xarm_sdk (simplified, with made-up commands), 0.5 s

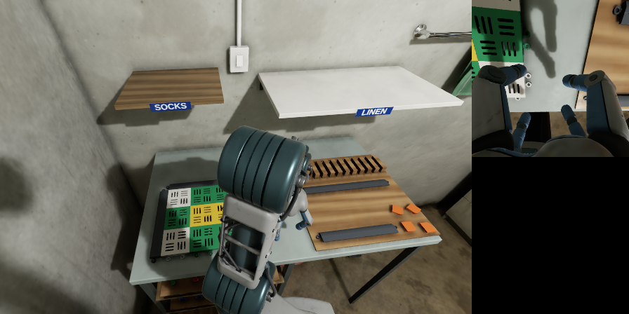R 395 -74 893, -2 -8 -100, -68 -73 7, 93, tips 0 -68 157, 43 0 157, 0 43 157, -71 0 157. Base. Camera 22 152 1540, 73 -11 -67, -15 -99 0
arm.set_servo_cartesian([395.2, -74.1, 892.5, 176.0, -2.4, -42.8])
arm.set_gripper_position(491)
arm.move_thumb(0.0, -68.2, 157.0)
arm.move_index(42.7, 0.0, 157.2)
arm.move_middle(0.0, 43.4, 157.0)
arm.move_ring(-71.3, 0.0, 157.3)
base.move(0.0, 0.0, 0.0)

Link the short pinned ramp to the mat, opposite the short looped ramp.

arm.set_servo_cartesian([383.6, -137.1, 900.4, 175.7, -1.6, -25.7])
arm.set_gripper_position(387)
arm.move_thumb(0.0, -45.4, 157.2)
arm.move_index(45.4, 0.0, 157.6)
arm.move_middle(0.0, 45.4, 157.2)
arm.move_ring(-48.8, 0.0, 157.4)
base.move(-0.1, 0.0, 0.0)
